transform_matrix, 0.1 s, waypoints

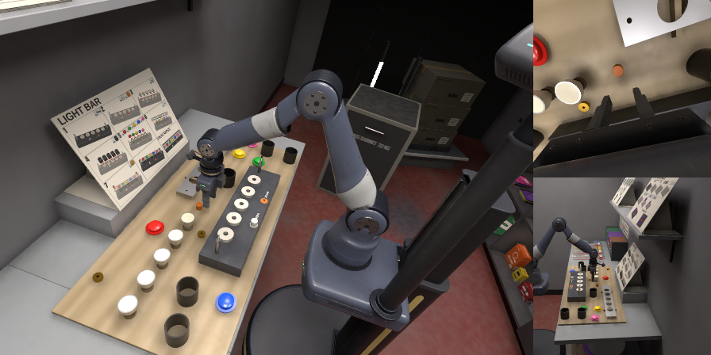R 534 2 76, -1 0 -100, -1 -100 0, 40. Base. Camera 266 674 795, 11 -77 -63, -95 -28 17
matrix: 1.000 -0.007 -0.015 0.534 -0.007 -1.000 0.000 0.002 -0.015 0.000 -1.000 0.076; gripper: 0.040
base: 0.000 0.000 0.000

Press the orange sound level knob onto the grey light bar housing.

matrix: 1.000 0.000 0.000 0.563 0.000 -1.000 -0.001 -0.002 0.000 0.001 -1.000 0.065
